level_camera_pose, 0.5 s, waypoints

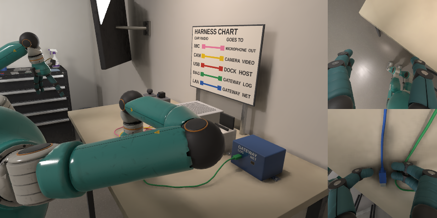R -91 432 656, 0 100 0, 100 0 -4, 35, tips 0 -27 129, 12 26 131, -12 25 130. L -520 267 1054, 12 97 23, 89 0 -46, 126, tips 0 75 145, 12 -74 147, -12 -74 147. Base. Camera 432, 0 31 95, 100 0 0
R477608414500600500600500496035t500500500i500500500m500500500 L370567513512597523589500454126t500500500i500500500m500500500 B500500500

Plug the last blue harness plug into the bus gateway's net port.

R477609414500600500600500496025t500505500i500495500m500496500
